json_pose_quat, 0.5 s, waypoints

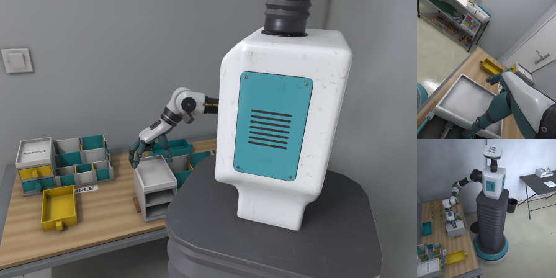R 369 -284 174, 0 7 -100, 77 64 5, 96, tips 15 -12 123, 24 106 124, 6 107 125, -10 40 68, -21 39 62. Base. Camera -46 496 692, 25 -86 -44, -95 -30 3
{"arm": {"position": [0.369, -0.284, 0.174], "rotation": [0.013, -0.424, -0.905, -0.034], "gripper": 0.096, "thumb": [0.015, -0.012, 0.123], "index": [0.024, 0.106, 0.124], "middle": [0.006, 0.107, 0.125], "ring": [-0.010, 0.040, 0.068], "little": [-0.021, 0.039, 0.062]}, "base": [0.000, 0.000, 0.000]}

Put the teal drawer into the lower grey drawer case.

{"arm": {"position": [0.397, -0.412, 0.163], "rotation": [0.009, -0.651, -0.759, -0.022], "thumb": [0.015, -0.012, 0.122], "middle": [0.007, 0.107, 0.126], "ring": [-0.010, 0.040, 0.066], "little": [-0.021, 0.039, 0.060]}}
